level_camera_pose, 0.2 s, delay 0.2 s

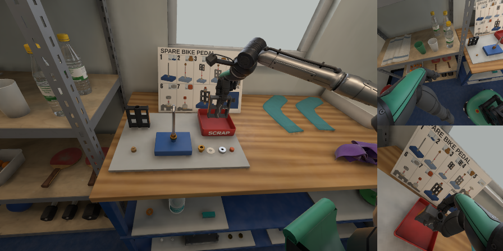R 149 295 542, 0 100 -1, -9 1 100, 16, tips 15 30 124, 24 63 125, 6 60 125, -10 43 56, -22 42 51. L -463 78 46, 40 91 -14, 33 -29 -90, 96, tips 15 12 123, 21 -106 124, 4 -106 125, -13 -107 122, -28 -104 102. Base. Head -28 32. Camera 1287, 4 63 78, 100 -7 0
R537574385500600499491501600016t500500500i500500500m500500500r500500500l500500500 L384520262540591486533471410096t500500500i500500500m500500500r500500500l500500500 B500500500 E500500

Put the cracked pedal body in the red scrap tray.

R537584384500600499491501600001t501518494i498489496m500493497
